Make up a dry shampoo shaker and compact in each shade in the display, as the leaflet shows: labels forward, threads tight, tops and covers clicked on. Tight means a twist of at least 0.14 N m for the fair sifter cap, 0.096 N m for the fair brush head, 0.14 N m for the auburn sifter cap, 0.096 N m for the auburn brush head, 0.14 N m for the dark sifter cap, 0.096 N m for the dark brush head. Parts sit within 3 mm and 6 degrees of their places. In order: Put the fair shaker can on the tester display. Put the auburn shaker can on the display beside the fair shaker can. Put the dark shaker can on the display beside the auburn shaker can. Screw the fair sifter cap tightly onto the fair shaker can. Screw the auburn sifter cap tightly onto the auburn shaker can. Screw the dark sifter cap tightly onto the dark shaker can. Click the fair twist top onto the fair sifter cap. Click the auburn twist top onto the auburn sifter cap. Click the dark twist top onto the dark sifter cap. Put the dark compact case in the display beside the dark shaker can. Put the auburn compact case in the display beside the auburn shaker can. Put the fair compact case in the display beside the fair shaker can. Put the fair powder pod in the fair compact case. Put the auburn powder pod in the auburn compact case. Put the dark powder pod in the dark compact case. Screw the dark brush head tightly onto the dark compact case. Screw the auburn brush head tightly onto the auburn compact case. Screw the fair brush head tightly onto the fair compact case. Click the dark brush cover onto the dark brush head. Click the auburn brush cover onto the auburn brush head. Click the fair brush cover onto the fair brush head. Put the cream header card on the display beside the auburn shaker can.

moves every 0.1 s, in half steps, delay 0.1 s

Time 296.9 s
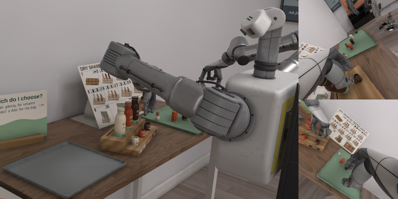C516 R581604692500600500417500556037t514524634i526577636m507578636r489544571e681530643 L511626666501600502461502408030t515472634i526426636m507426635r489456570e483551558

L501444496
L498468498
L500484498
hold
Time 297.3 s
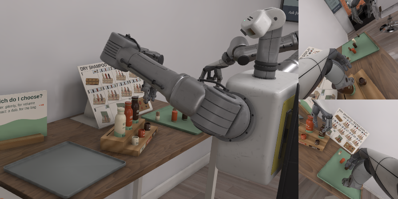C516 R581604692500600500417500556037t514524634i526577636m507578636r489544571e681530643 L511614665501600502461502408030t515472634i526426636m507426635r489457571e483546557

hold
hold
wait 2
B499495501
B498487504
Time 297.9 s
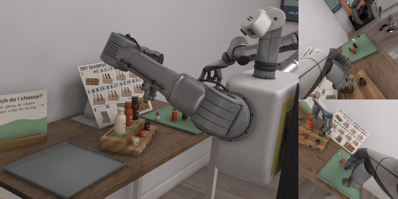C516 R581604692500600500417500556037t514524634i526577636m507578636r489544571e681530643 L511613666501600502461502408030t515472634i526426636m507426635r489457571e483546557

B496477507
B494468510
B492460512
B491453515
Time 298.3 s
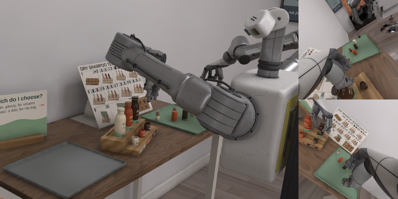C516 R583603697500600500416500555037t514524634i526577636m507578636r489544571e685530650 L514613670502600502462502407030t515472634i526426636m507426635r489457571e489546561

B491447516
B490443518
B490440518
B489439519
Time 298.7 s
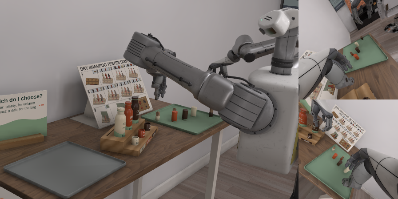C516 R591604712500600500414500551037t514524634i526577636m507578636r489544571e694530670 L523613681501600502467502406030t515472634i526426636m507426635r489457571e503546571

B490440518
B490443518
B490446517
B491452515
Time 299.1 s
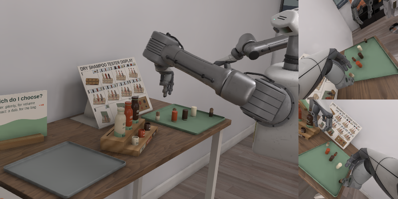C516 R599604729500600500411500546037t514524634i526577636m507578636r489544571e704530693 L533613695501600502472502404030t515472634i526426636m507426635r489457571e518546584

B493459512
B494467510
B495475508
B497485505
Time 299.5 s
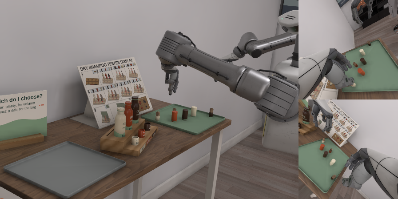C516 R604604742500600500410500543037t514524634i526577636m507578636r489544571e710530709 L539614706501600502475502403030t515472634i526426636m507426635r489457571e528546593

hold
hold
hold
hold
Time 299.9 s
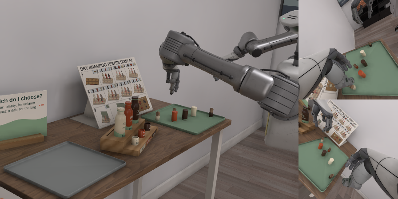C516 R604604744500600500409500542037t514524634i526577636m507578636r489544571e711530713 L540613707501600502476502403030t515472634i526426636m507426635r489457571e530546595

hold
hold
hold
hold
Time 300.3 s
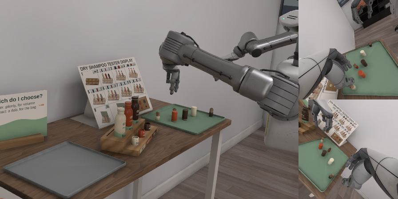C516 R605604745500600500409500542037t514524634i526577636m507578636r489544571e711530713 L540614708501600502476502403030t515472634i526426636m507426635r489457571e531546596

hold
hold
R508486493505508489500t500501500i500497500m500499500 L495496474500496500500
R513478488509516477500 L487494448500492500500
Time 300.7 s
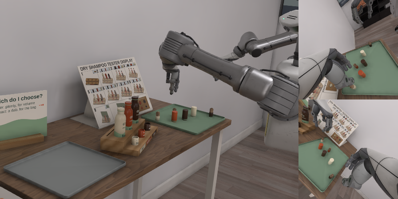C516 R604604744500600500409500542037t514524634i526577636m507578636r489544571e711530713 L540613707501600502476502403030t515472634i526426636m507426635r489457571e530546596

R511484486515524462500t501509498i499494498m500495498r500500499 L478492415500486500500
R502498490519532451500t500501500i500499500m500498500r500500501 L474492396500480500500e477436419
R476514507525536444500t500504499i500498499m500498499r500500501 L469492389500478500500e484430415
R450526522527536444500t500510498i500495499m500495499r500500498 L471494389498478500500
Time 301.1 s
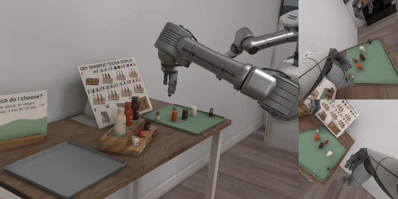C516 R607601743524597507419516557028t515529633i525572635m507574635r489543571e704533720 L536612692500600503486503401030t515472634i526426636m507426635r489457571e526536582

R428544527530530449500t499500500i500499500m500499500r500500499 L471494391498478500500
R423560522531522460500t499496501i500503501m500501501r500500501e323618569 L469494389498478500500
R449578501529506488500r500500502e401582531 L470492385498478500500
R482590480525490518500r500500501 L473492383498478498500
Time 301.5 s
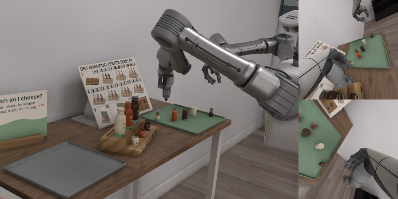C516 R596610749557581515442527577026t515531633i526572635m507573635r489543571e670556740 L529611670500600502502502400030t515472634i526426636m507426635r489457571e522526561

R515590470515480542500 L477490384498478500500
R525578471509474553500 L476490388498478500500e496500399
R519558478503478544500 L471492389498478500500e506496401
R509542486500484527500 L467494390498478500500
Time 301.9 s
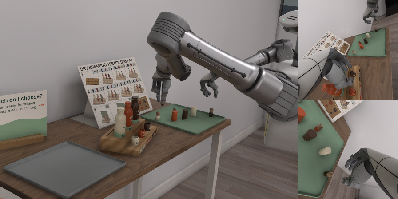C516 R594628746535589530431502572031t515527634i526574636m507574635r489543572e678561739 L524609646500600503518503402030t515472634i526426636m507426635r489457571e519527538

R502528492501492515500 L463496389496478499500
R501516494500496508500 L464494387496478499500
R503506497499498506500 L467492388498478500500
L470492387498478500500e538500402
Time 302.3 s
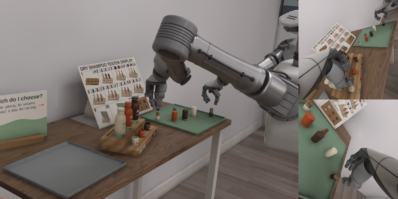C516 R595635744520592533426493567031t515527634i526574636m507574635r489543572e684560737 L517608624500600502533502406030t515472634i526426636m507426635r489457571e523527515

L470494387498478500500e546498406
L467492388496478501500e547508406
R500500498 L467492388496476501500e553512409
L467494388498476500500e558514413
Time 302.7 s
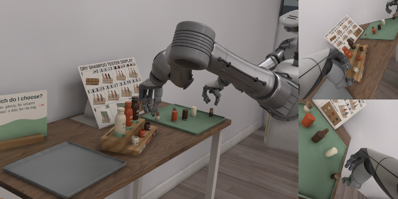C516 R595635744519593532426492566031t515527634i526574636m507574635r489543572e685559737 L511607601500600502548502412030t515472634i526426636m507426635r489457571e532529493

L467492388498478500500
L468492386496478499500
L468492386496478499500
L467492388498478500500
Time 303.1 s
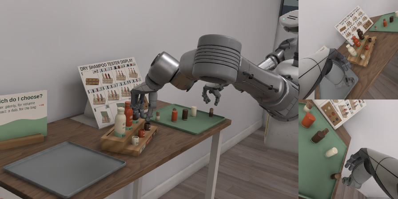C516 R595635744519593532426492566031t515527634i526574636m507574635r489543572e685559737 L505605578500600501562501421030t515472634i526426636m507426635r489457571e546533475

L467492388498478502500
L469492393496478501500
L477494417496484499500
L484496445498490500500
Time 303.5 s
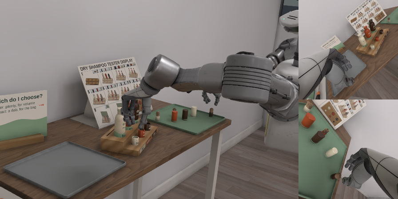C516 R595635744519593532426492566031t515527634i526574636m507574635r489543572e685559737 L498604556500600501573501432030t515472634i526426636m507426635r489457571e561540461

L490496469498494500500
L494496482
L498498489498498502500
hold
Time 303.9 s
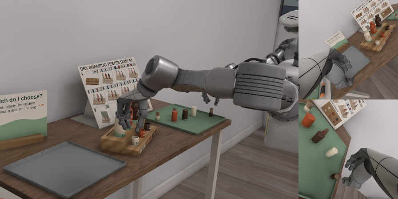C516 R595635744519593532426492566031t515527634i526574636m507574635r489543572e685560737 L496603548500600501577500436030t515472634i526426636m507426635r489457571e565542458

hold
hold
L500498498
hold
R502498500 L502498498
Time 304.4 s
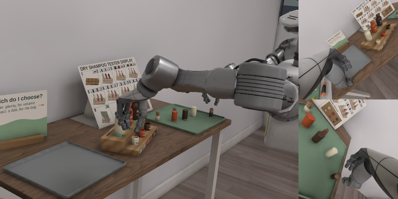C516 R595635744519593532426492566031t515527634i526574636m507574635r489543572e685559737 L496603547500600500577500436030t515472634i526426636m507426635r489457571e565542458

hold
R502500500
R502500500
hold
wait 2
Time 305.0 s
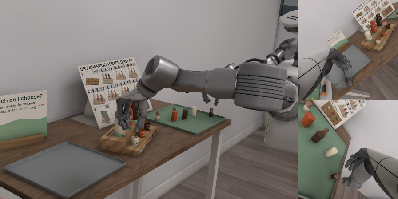C516 R595635744519593532426492566031t515527634i526574636m507574635r489543572e685559737 L496603547500600500577500436030t515472634i526426636m507426635r489457571e565542458

Re504516501
Re508528502
Re510536502
Re512536503
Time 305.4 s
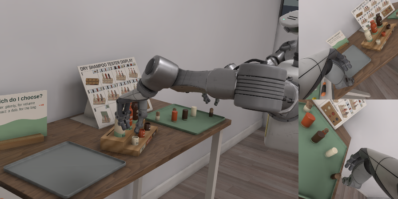C516 R595635744519593532426492566031t515527634i526574636m507574635r489543572e686562737 L496603547500600500577500436030t515472634i526426636m507426635r489457571e566542458

Re508548500
R502498498502500500500e512550501
Re509552498
R502498500
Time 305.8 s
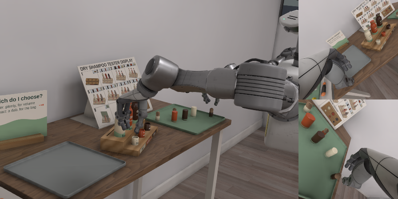C516 R595635744519593533425492566031t515527634i526574636m507574635r489543572e688570737 L496603547500600500577500436030t515472634i526426636m507426635r489457571e565542458

R502500500
hold
hold
R505514497
R509530498
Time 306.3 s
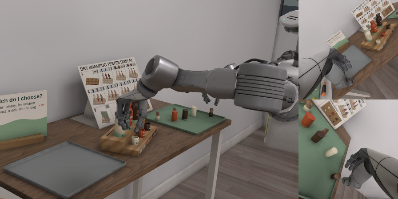C516 R595635744519593533425492566031t515527634i526574636m507574635r489543572e689574737 L496603547500600500577500436030t515472634i526426636m507426635r489457571e565542458

R509546498
R506552499
R502548498
R502536500
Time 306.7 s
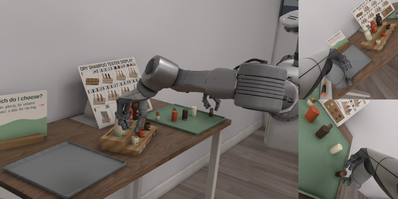C516 R596644744519593533425492566031t515527634i526574636m507574635r489543572e689580736 L496603547500600500577500436030t515472634i526426636m507426635r489457571e565542458

R500520498
hold
hold
hold
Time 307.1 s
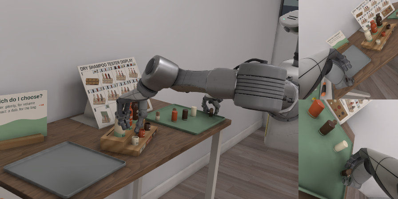C516 R596649744519593533425492566031t515527634i526574636m507574635r489543572e689585736 L496603547500600500577500436030t515472634i526426636m507426635r489457571e565542458

hold
R502502500498500502500t500502500i500498500m500498500
R504504501t501505500i500494500m500495500
Rt501508500i500491500m500492500
Rt502510500i500492500m500490500
